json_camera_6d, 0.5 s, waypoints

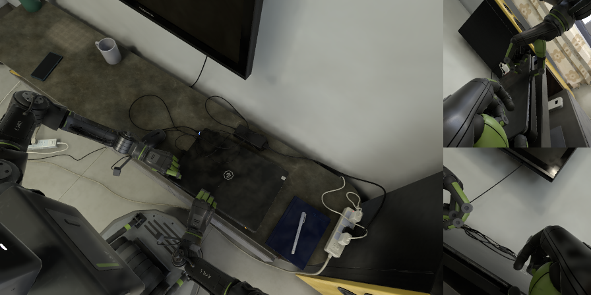R -60 171 981, 24 -41 88, 21 -86 -46, 14, tips 11 20 110, 19 54 109, 6 44 72, -10 40 63, -21 39 57. L -177 110 1037, 49 53 69, -76 -11 64, 22, tips 17 -22 105, 17 -74 107, 6 -44 75, -10 -40 66, -21 -39 60. Camera 1029, 0 -38 -93
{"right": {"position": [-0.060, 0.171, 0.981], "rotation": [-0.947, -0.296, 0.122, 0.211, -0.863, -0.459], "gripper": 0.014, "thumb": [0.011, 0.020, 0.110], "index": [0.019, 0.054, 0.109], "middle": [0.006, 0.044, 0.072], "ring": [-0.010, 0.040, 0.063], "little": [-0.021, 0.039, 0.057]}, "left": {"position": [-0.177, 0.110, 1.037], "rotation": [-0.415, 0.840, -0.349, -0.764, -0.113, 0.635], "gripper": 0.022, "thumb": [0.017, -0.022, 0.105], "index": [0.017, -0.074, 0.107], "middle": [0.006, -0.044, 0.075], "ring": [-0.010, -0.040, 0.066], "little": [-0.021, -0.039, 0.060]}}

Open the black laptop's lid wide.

{"right": {"position": [-0.062, 0.166, 0.975], "rotation": [-0.947, -0.299, 0.117, 0.214, -0.860, -0.462], "gripper": 0.015, "thumb": [0.021, 0.020, 0.103], "index": [0.017, 0.074, 0.107], "middle": [0.006, 0.044, 0.074], "ring": [-0.010, 0.040, 0.066], "little": [-0.021, 0.039, 0.059]}, "left": {"position": [-0.177, 0.114, 1.040], "rotation": [-0.414, 0.839, -0.352, -0.763, -0.109, 0.637], "gripper": 0.028, "thumb": [0.020, -0.016, 0.108], "index": [0.016, -0.074, 0.107], "middle": [0.006, -0.044, 0.075], "ring": [-0.010, -0.040, 0.066], "little": [-0.020, -0.039, 0.060]}}
